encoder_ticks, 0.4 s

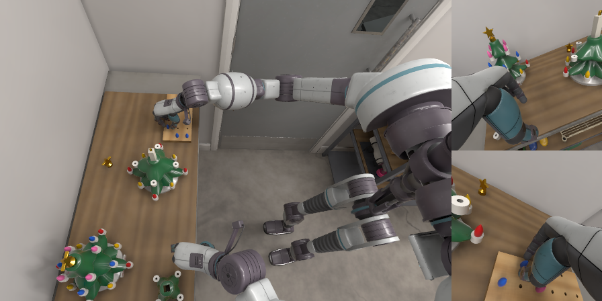R joints 30 42 -12 104 24 -79 38, 696 -433 55, 0 0 -100, 94 -34 0, 8, tips 22 38 153, 23 78 155, 9 54 93. L joints 97 52 -100 123 43 -57 86, 621 85 156, -1 -24 -97, -100 9 -1, 35, tips 21 -20 153, 21 -97 155, 8 -54 93. Torso joints 540. Base. Camera 614 178 995, -14 -44 -88, -99 12 10
2395,2529,1911,3228,2319,1151,2477,8,22,38,153,23,78,155,9,54,93,3154,2644,909,3450,2538,1398,3021,35,21,-20,153,21,-97,155,8,-54,93,540,0,0,2048

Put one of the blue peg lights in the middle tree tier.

2394,2529,1911,3228,2319,1150,2477,8,22,38,153,23,78,155,9,55,92,3156,2644,909,3450,2543,1396,3018,35,22,-19,153,21,-97,155,8,-54,92,539,0,0,2048
